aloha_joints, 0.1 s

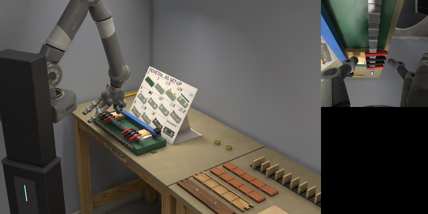R joints 28 30 -11 138 52 39 105, 387 -121 96, 20 36 -91, -85 53 2, 85, tips 0 -59 176, 30 125 157, 0 49 178, -30 123 159. Torso joints 879. Base. Camera -1443 -1157 1053, 85 35 -40, 38 -92 0
[0.492, 0.521, -0.198, 2.405, 0.916, 0.681, 1.832, 0.56, 0.000, -0.059, 0.176, 0.030, 0.125, 0.157, 0.000, 0.049, 0.178, -0.030, 0.123, 0.159, 0.879, 0.000, 0.000, 0.000]

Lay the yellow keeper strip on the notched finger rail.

[0.462, 0.470, -0.231, 2.407, 0.837, 0.719, 1.900, 0.50, 0.000, -0.051, 0.176, 0.030, 0.125, 0.157, 0.000, 0.049, 0.178, -0.030, 0.125, 0.156, 0.879, 0.000, 0.000, 0.000]
